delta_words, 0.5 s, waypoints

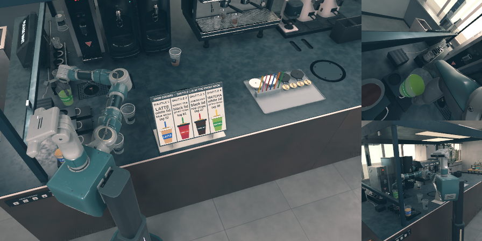R -687 1184 1225, -2 100 2, -64 -3 76, 73, tips 14 3 125, 23 94 127, 7 89 126, -10 43 56, -22 42 51. Base. Camera 1438, 0 77 64, 100 0 0

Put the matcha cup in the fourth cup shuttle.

R down 52 away 1 tipaway 1 close 15t501513501i499495501m499490499r500499500l501499500 B500500500
